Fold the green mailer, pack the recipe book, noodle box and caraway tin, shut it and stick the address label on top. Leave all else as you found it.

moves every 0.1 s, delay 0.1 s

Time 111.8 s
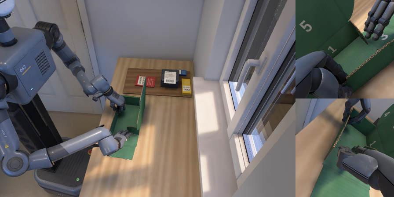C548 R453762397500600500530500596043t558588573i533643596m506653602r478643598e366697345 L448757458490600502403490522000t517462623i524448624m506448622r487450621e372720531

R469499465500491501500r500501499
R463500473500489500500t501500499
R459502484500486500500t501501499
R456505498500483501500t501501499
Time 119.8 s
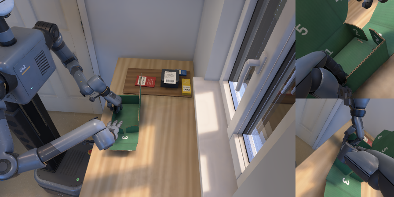C548 R446740398500600504510496599041t565591569i533643596m506654601r478647593e365689339 L443757458490600502402490519000t516463623i524447624m506450621r487453620e369720532

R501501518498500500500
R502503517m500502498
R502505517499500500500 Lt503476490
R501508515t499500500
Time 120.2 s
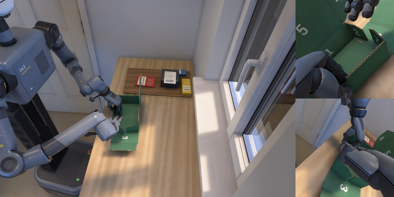C548 R447740406500600501510499600041t566591569i533643596m506655599r478647593e368690342 L443757458490600502402490519000t516463623i524447624m506450621r487453620e369720532

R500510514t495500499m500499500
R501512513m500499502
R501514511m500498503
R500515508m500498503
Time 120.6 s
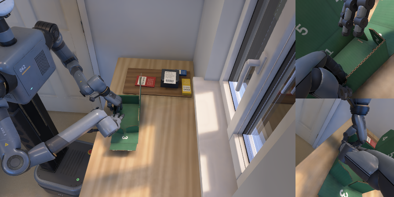C548 R448744412500600500510500600041t562591568i533643596m506655599r478647593e371693345 L443757458490600502402490519000t517462623i524447624m506450621r487453620e369720532

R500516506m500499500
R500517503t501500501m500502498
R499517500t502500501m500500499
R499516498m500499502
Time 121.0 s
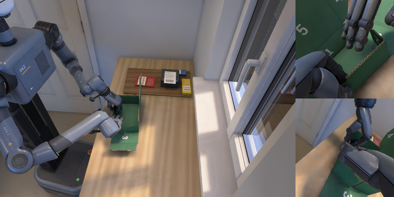C548 R448751415500600500510500600041t561591568i533643596m506654600r478647593e371695348 L443757458490600502402490519000t517462623i524447624m506450621r487453620e369720532

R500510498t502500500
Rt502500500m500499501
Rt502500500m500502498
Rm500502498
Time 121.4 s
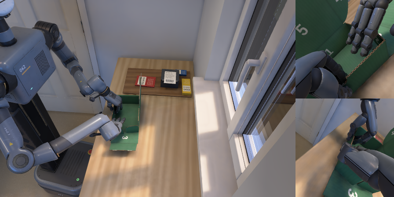C548 R448755414500600500510500600040t564591569i533643596m506653602r478647593e371697349 L443757458490600502402490519000t517462623i524447624m506450621r487453620e369720532

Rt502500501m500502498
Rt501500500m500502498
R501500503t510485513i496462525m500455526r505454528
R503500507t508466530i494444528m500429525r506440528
